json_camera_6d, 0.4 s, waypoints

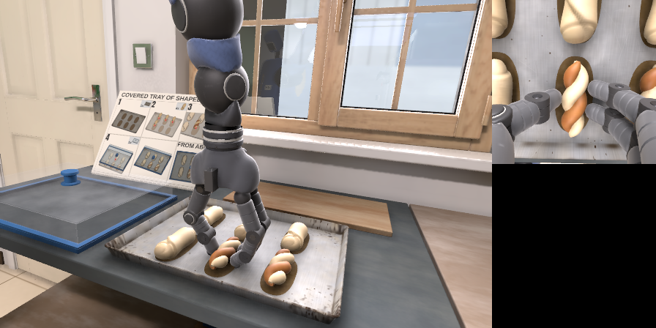R -34 140 487, 0 95 31, 93 12 -36, 29, tips 0 -26 176, 15 26 178, -15 25 178. Base. Camera 281, 5 -97 -24
{"arm": {"position": [-0.034, 0.140, 0.487], "rotation": [0.375, -0.290, 0.880, 0.927, 0.116, -0.357], "gripper": 0.029, "thumb": [0.000, -0.026, 0.176], "index": [0.015, 0.026, 0.178], "middle": [-0.015, 0.025, 0.178]}, "base": [0.000, 0.000, 0.000]}

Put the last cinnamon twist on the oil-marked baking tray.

{"arm": {"position": [-0.032, 0.130, 0.485], "rotation": [0.375, -0.291, 0.880, 0.927, 0.116, -0.357], "gripper": 0.058, "thumb": [0.000, -0.043, 0.176], "index": [0.015, 0.036, 0.178], "middle": [-0.015, 0.042, 0.177]}, "base": [0.000, 0.000, 0.000]}
